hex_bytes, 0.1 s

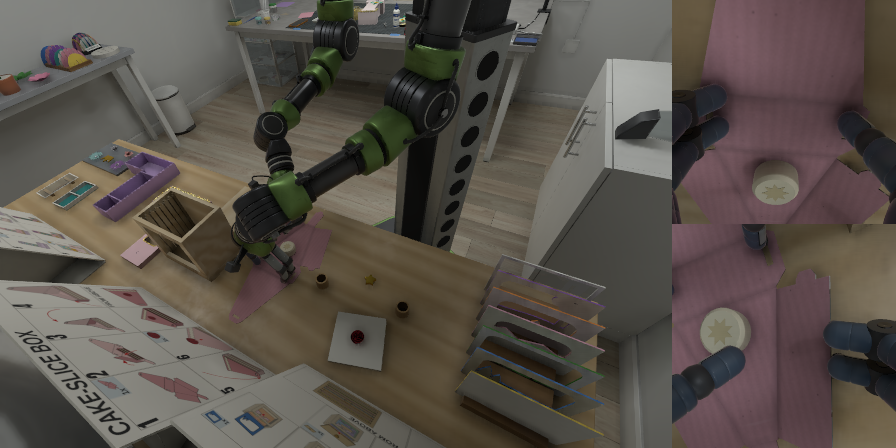R -207 555 503, -27 86 -44, -72 12 68, 47, tips 0 -32 130, 12 31 131, -12 34 131. L -215 575 401, 4 100 5, -86 1 51, 73, tips 0 45 146, 12 -45 147, -12 -45 147. Base. Camera 593, -8 74 67, 99 10 0

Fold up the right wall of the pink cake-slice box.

7E4840830800800800A8980080080080080080080080080080080080080080080069D800800800800800800800800800800800800
